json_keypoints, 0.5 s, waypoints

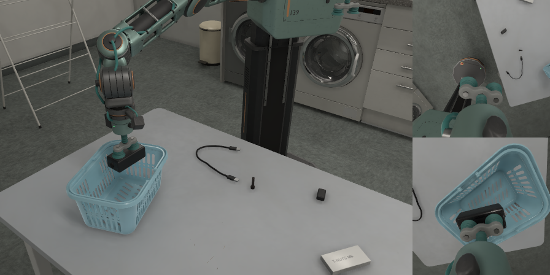R 508 -703 164, -1 0 -100, 57 -82 0, 0. L 451 -88 444, 0 0 -100, 0 -100 0, 40. Camera 1365 -754 731, -81 25 -53, 29 96 0
{"right": {"points": [508.7, -703.3, 284.4, 502.3, -695.0, 164.4, 513.6, -711.4, 164.3]}, "left": {"points": [450.7, -87.7, 564.2, 450.7, -117.8, 444.2, 450.7, -57.8, 444.2]}}

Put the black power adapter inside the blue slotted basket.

{"right": {"points": [508.4, -703.5, 219.7, 502.1, -695.2, 99.8, 513.4, -711.7, 99.7]}, "left": {"points": [450.2, -88.0, 564.4, 450.2, -118.0, 444.3, 450.2, -58.0, 444.4]}}
